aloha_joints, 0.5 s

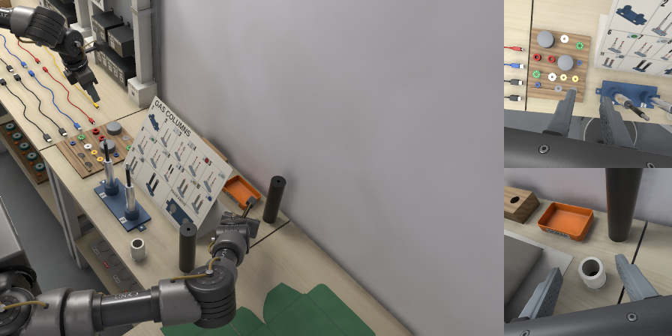R joints 98 31 -121 85 -16 -5 -73, 731 -144 114, 59 49 -64, 64 -77 0, 68. L joints 151 47 -129 114 -75 25 -30, 485 370 331, 26 0 -97, 0 -100 0, 32. Torso joints 656. Camera 117 -787 1255, 48 51 -72, 80 -58 13
[2.629, 0.826, -2.254, 1.997, -1.309, 0.444, -0.522, 0.29, 1.717, 0.533, -2.113, 1.478, -0.277, -0.083, -1.282, 0.62, 0.656]

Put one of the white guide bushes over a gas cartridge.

[2.628, 0.826, -2.253, 2.000, -1.308, 0.441, -0.518, 0.29, 1.614, 0.455, -2.142, 1.340, -0.193, -0.065, -1.310, 0.62, 0.657]
